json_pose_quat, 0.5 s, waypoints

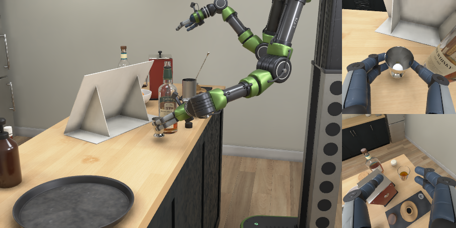R 569 -392 1289, 70 -47 -54, -56 -83 -1, 67, tips 0 -43 145, 12 42 146, -12 42 146. L 606 366 992, 83 -25 -50, -29 -96 0, 44, tips 0 30 145, 12 -32 146, -12 -28 146. Base. Camera 414 1875 1491, 10 -95 -29, -100 -10 -1
{"right": {"position": [0.569, -0.392, 1.289], "rotation": [0.137, 0.838, -0.259, 0.460], "gripper": 0.067, "thumb": [0.000, -0.043, 0.145], "index": [0.012, 0.042, 0.146], "middle": [-0.012, 0.042, 0.146]}, "left": {"position": [0.606, 0.366, 0.992], "rotation": [0.072, 0.857, -0.126, 0.494], "gripper": 0.044, "thumb": [0.000, 0.030, 0.145], "index": [0.012, -0.032, 0.146], "middle": [-0.012, -0.028, 0.146]}, "base": [0.000, 0.000, 0.000]}

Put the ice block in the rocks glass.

{"right": {"rotation": [0.140, 0.836, -0.263, 0.460], "gripper": 0.068}, "left": {"position": [0.606, 0.366, 0.972], "gripper": 0.029, "thumb": [0.000, 0.020, 0.143], "index": [0.012, -0.023, 0.145], "middle": [-0.012, -0.020, 0.144]}}
